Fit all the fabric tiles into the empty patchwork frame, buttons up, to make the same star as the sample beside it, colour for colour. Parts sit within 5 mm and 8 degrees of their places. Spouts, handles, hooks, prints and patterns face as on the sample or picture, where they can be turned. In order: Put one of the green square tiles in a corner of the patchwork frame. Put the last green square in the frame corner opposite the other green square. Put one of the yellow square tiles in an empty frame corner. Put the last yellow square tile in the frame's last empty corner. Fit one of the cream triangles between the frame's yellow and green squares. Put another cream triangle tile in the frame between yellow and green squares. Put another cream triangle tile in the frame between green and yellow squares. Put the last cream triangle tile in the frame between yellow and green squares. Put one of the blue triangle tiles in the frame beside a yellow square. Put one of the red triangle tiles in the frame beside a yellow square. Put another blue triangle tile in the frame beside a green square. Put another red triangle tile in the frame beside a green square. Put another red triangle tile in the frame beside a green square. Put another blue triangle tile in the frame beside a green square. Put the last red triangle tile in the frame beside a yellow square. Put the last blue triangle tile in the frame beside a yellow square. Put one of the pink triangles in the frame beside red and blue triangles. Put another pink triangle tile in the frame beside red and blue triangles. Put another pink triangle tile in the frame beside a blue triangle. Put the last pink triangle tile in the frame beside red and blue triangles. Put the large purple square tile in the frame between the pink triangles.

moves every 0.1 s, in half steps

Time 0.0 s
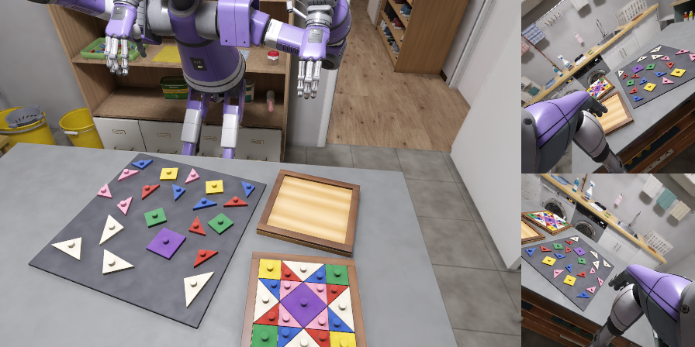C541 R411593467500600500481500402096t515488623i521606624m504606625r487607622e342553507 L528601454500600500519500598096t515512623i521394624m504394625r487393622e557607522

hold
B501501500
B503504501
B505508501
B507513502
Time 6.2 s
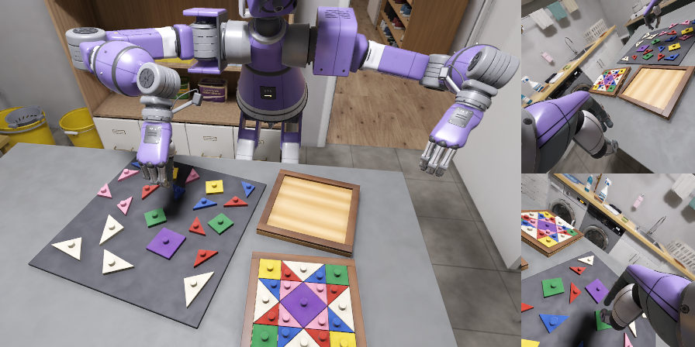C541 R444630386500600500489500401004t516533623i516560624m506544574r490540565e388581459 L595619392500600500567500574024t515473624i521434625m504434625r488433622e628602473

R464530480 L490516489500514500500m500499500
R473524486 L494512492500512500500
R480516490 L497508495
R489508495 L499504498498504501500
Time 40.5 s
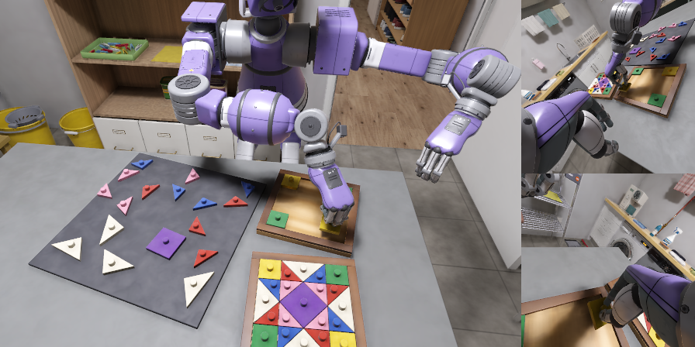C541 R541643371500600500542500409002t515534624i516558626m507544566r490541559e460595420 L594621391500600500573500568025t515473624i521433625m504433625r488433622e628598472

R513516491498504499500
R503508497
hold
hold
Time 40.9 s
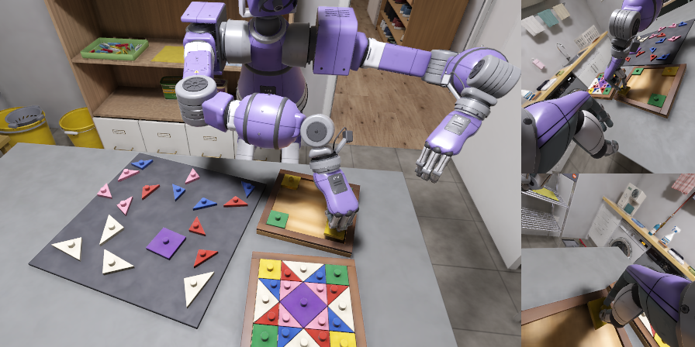C541 R543645370500600500541500409002t515534624i516558626m507544566r490541559e462596420 L594621391500600500573500568025t515473624i521433625m504433625r488433622e628598472

R501502498500498500500
R501506498
R500512500500498500500
R500514500
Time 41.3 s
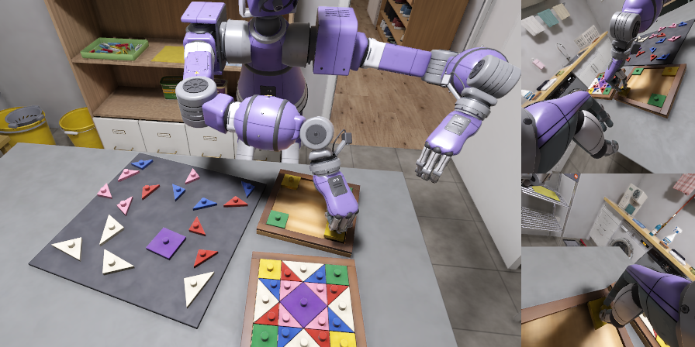C541 R543647369500600500542500409002t515534624i516558626m507544566r490541559e462596420 L594621391500600500573500568025t515473624i521433625m504433625r488433622e628598472

R501512496
R503506495
R503502497
hold
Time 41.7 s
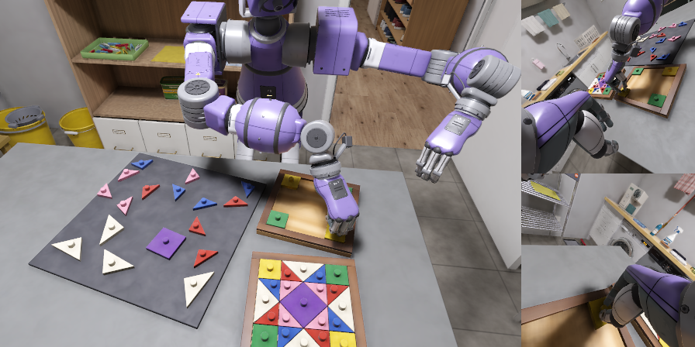C541 R543648369500600500542500409002t515534624i516558626m507544566r490541559e463597420 L594621391500600500573500568025t515473624i521433625m504433625r488433622e628598472

hold
R500502500t501506499i501495499
R500504500500498500500t500502500i500498500
Rt500499500i500501500
Rt500499500
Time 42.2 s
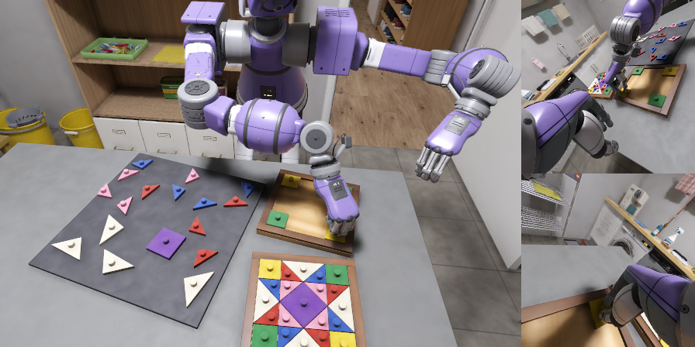C541 R543648369500600500543500410003t515533625i516559626m507544566r490541559e463598421 L594621391500600500573500568025t515473624i521433625m504433625r488433622e628598472

Rt500498499i500502499
Rt500498500i499503500
Rt500494500i499507500m500500501r500500501
R501498498t500494500i499507500m500501503r500499504
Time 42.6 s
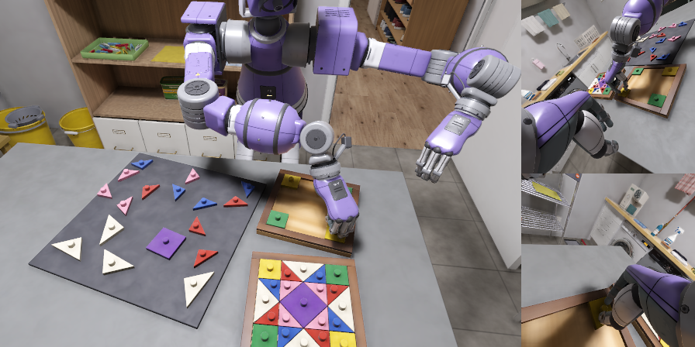C541 R543648369500600500543500410010t515529625i515563626m507544567r490541560e463598421 L594621391500600500573500568025t515473624i521433625m504433625r488433622e628598472

R499484498t501496500m500501504r500499505
R496472499t500499500m500501504r500499505
R481472493
R464480486m500500502
